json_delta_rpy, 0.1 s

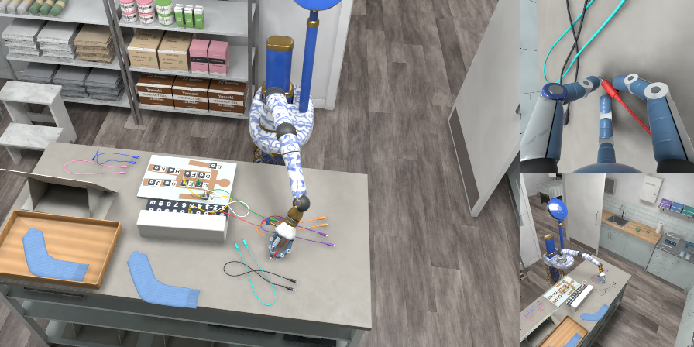R 816 75 17, 59 -38 -71, -60 39 -70, 21, tips 0 -20 147, 17 7 146, -17 7 146. Base. Camera 1872 105 1796, -64 -6 -76, -11 99 1

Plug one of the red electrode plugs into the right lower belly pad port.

{"arm": {"position": {"x": -0.5, "y": 0.4, "z": 1.7}, "grip": 0.19, "middle": {"middle_x": -0.1, "middle_y": 1.3, "middle_z": 0.3}}}
